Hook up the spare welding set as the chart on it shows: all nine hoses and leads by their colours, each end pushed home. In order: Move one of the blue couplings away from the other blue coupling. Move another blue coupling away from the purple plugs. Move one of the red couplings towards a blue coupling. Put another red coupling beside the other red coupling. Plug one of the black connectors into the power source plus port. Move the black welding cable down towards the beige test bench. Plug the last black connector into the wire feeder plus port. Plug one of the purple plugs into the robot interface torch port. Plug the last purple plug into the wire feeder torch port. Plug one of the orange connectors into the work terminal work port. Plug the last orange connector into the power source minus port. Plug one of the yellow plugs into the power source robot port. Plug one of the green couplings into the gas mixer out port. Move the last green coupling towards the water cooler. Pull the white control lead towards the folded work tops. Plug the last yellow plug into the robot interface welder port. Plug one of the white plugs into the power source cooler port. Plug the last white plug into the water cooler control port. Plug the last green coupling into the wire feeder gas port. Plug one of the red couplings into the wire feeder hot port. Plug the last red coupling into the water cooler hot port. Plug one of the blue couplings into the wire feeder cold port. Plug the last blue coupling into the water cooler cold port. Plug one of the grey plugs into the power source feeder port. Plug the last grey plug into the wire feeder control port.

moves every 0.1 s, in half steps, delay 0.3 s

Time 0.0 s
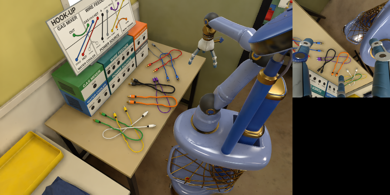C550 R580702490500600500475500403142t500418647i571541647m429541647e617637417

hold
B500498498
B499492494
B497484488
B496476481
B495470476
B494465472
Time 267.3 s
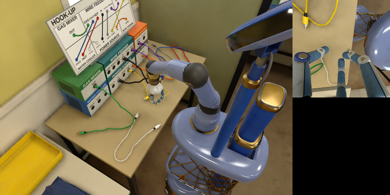C550 R509742448509599495550491414028t500457647i510506646m490506647e546639392

R464540557524482478500e411592471
R464540555526482479500e421600470
R466538555526482481500e434598475
R469536551524484484500e448590481
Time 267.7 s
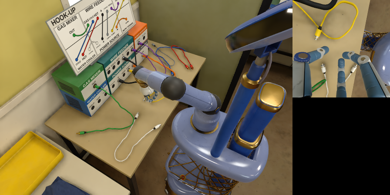C550 R503750460526596512558494419028t500457647i510506646m490506647e525653389

R473530543522486486500e460586482
R483516526515492493500e477558486
R493504509506496499500
hold
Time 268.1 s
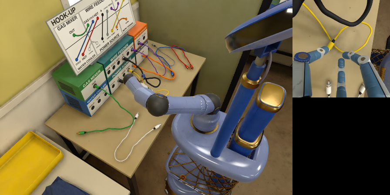C550 R496758472537587532567498426028t500457647i510506646m490506647e510674385

hold
R502516504500508502500
R503536510500516502500
R501546512500518500500
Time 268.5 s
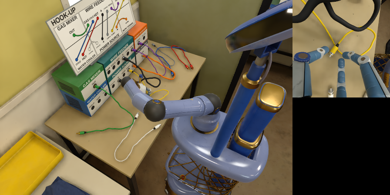C550 R494760475539585537569500428028t500457647i510506646m490506647e507681383

R503546510500516500500
R501542506500512502500
R502534504
R500520500
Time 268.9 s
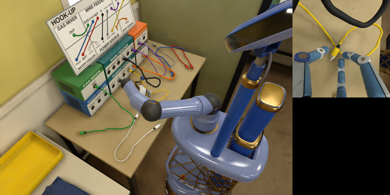C550 R495767476542585533561500421028t500457647i510506646m490506647e504686387

hold
R500500500
Rm498500500
Rt500510500i495497499
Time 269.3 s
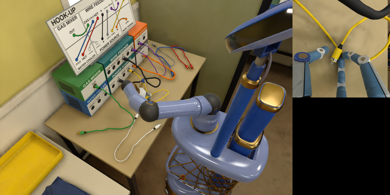C550 R495773477543585531558500418028t500457647i510506646m491506646e501691389

Rt500514503m499500500
Rt500517501m505496499
Rt500519499m510494498
Rt500522496m508495498
Rt500522494
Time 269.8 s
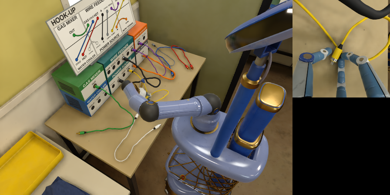C550 R495773477543585531558501419018t500467649i506504646m490506646e501690389

Rt500524492i496497498m505493495
Rt500525490i494492496m505489493
Ri493487494m503483493
Ri492482491m505479491
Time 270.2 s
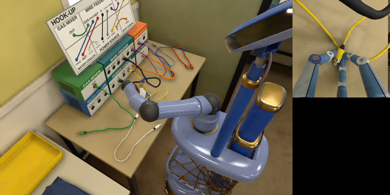C550 R495773477543585531558501419011t500479649i507507647m494508648e501690389

Ri491478489m509478489
hold
hold
hold
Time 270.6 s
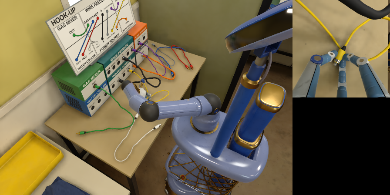C550 R495773477543585531558501419011t500481650i505508646m492509647e501690389

hold
R498478498500504500500
R492458495500510502500
R479466486498526504500
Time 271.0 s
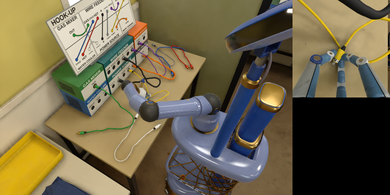C550 R495773477543585531558501419010t500479651i504506645m491505647e501690389

R466486476495542506500
R459498472495550508500
R461500472495550508500
R461500470497550510500
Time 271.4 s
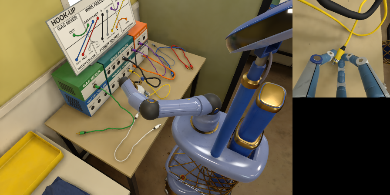C550 R492767475544586524546501411010t500478651i504506645m491505646e502688390

R461502470497552510500
R463504472497550510500
R466510476499544508500
R480524484499528506500
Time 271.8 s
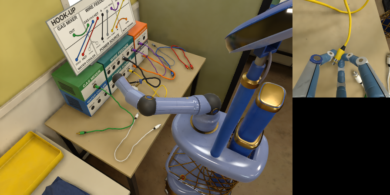C550 R483767468544590506510501401010t500478651i504506645m491505646e499691397

R493536493
R500526500
hold
hold
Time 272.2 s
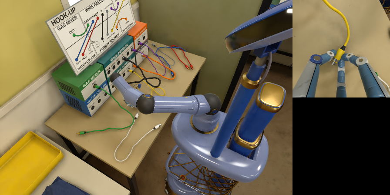C550 R477771463540592494484501401009t500478651i504506645m491505646e497693402

hold
Rt500491499i505503500m497502500
R500498500500502500500t500489497i508505500m496503500
Rt500490496i508506499m494504500
R500500500t500490495i504504500m494503500
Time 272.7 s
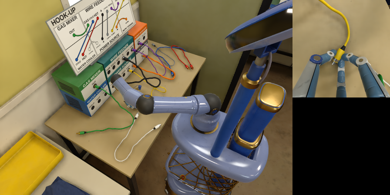C550 R477773463539592494484500401009t500478651i504506645m491505646e497694402

Rt500486497i499500501m497500501
Rt500479498i497498501m501498501
Rt500479501i496497501m504496501
Rt500490503m507494500
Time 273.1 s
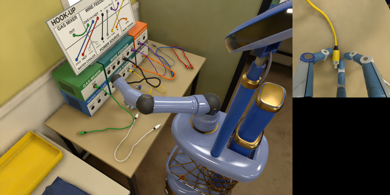C550 R477773463539592494483500401025t500468647i511509645m488508646e497694402

Rt500500503m509494499
Rm505498499
Rt500505501m500501499
Rt500506501m497503500
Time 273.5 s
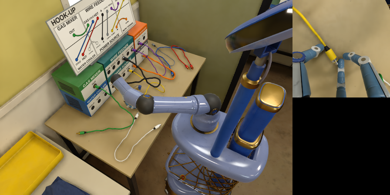C550 R477773463539592494483500401037t500444647i508508646m489506647e497694402

Rt500506501
Rt500505500m498502500
Rt500502500m498501500
R500492500t500498499
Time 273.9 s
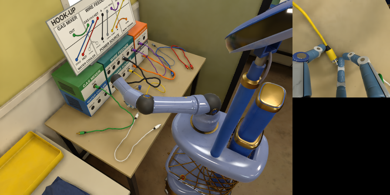C550 R477773463539592494483500401031t500449649i508507646m492504646e497694402

R500472500t500494498
R502456500500500504500t500495499
R504454500502500518500t500502499i501500500
R510460501506500535500t500506500i502499500
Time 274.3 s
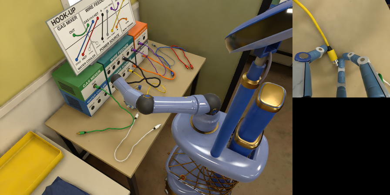C550 R477773463539592494483500401030t500452649i507507646m490506646e497694402

R512476497507500547500t500507499e540432448
R512490497509498553500t500505499e543434452
R512496497508498555500t500503499e548430465
R514494497508500557500t500502500i501500501e550428479
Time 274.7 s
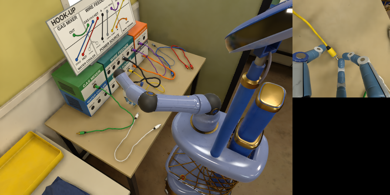C550 R477765463530595495483500401032t500449648i508507646m490506647e501683397

R514496497510502555500
R514498497511502553500
R514498497507500547500e531456515
R510498501506500537500
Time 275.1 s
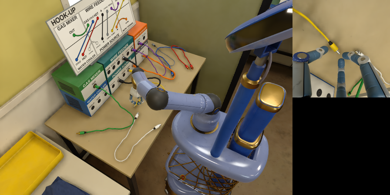C550 R479762463484599501485499401029t500456647i510506646m490506647e511668390

R504498500504500519500
R500498500501500506500
hold
hold
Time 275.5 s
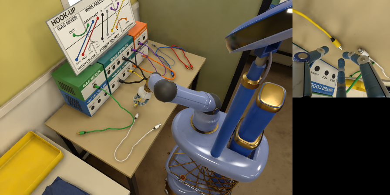C550 R481762462451587507484499401029t500457647i510506647m490506647e518659392

R492502497500484498500
R483504494500468496500
R477506492501460494500
R475506489501456494500e477516524
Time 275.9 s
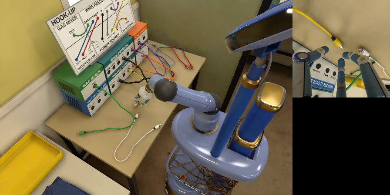C550 R481762462449586508484500401029t500457647i510506647m490506647e518659393

R479506492501456494500e477518526
R484508494500456496500e479518530
R492508499500458496500
R498508502500458496500
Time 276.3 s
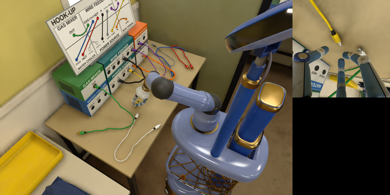C550 R477763461452587497508501400029t500457647i510506647m490506647e514661397

R500508502500460498500
R500508502500460498500
R500508502500460498500
R500508502502460498500e484522520
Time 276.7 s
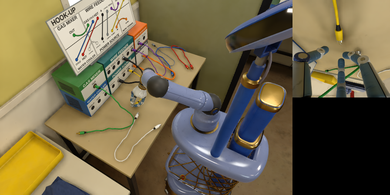C550 R474765459459589482540500408029t500457647i510506647m490506647e510664404

R500508504502460498500
R503508506502462498500
R514508522500476500500
R523508535500488500500
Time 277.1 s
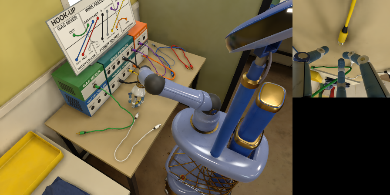C550 R474767459469590470569500427029t500457647i510506647m490506647e507668409

R526506539
R524504537
R516502524
hold
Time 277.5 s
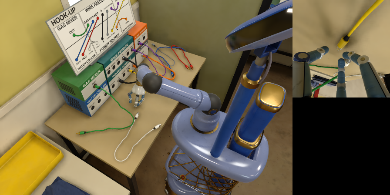C550 R477769464476591466582500442029t500457647i510506647m490506647e505671416

hold
hold
hold
R502518500e492516503
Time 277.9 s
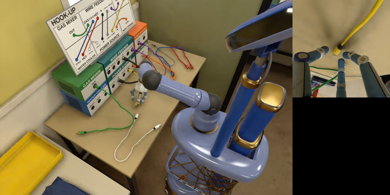C550 R481769469476591466582500443029t500457647i510506647m490506647e505671420

R502534500498502502500e487526507
R502528500e491518507
hold
Ri503500501
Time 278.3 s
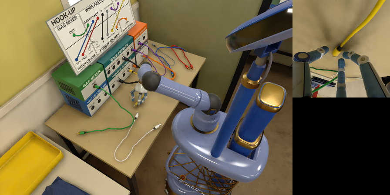C550 R481771468476591466582500443029t500457647i510506647m490506647e504673420

Ri505501502
Ri507501502
Ri509501503
Rt500508500i505500503m505497499
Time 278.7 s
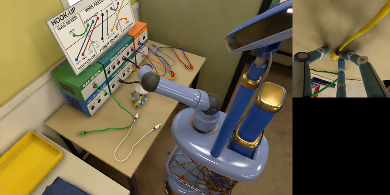C550 R481774469475590465581500442027t500457647i508505646m490506647e503675421

Rt500515503i502500502
Rt500517502i496497500
R498502500t500518500i494496499
Rt500522496i491494497
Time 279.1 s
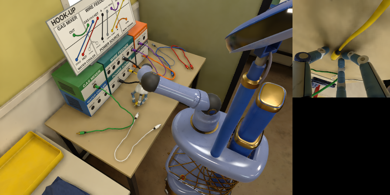C550 R481774468475590465581500442026t500458647i509505646m490506646e503675421

Rt500523494i495497498
Rt500523493i495495496
Rt500525490i496492494m504496497
Rt500527488i498487494m506492495
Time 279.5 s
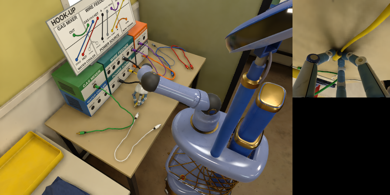C550 R481774469475590466581501442011t500477649i506506647m493505647e503675421

Ri498482493m508487493
Ri495480491m508481491
Ri491478489m509478489
hold
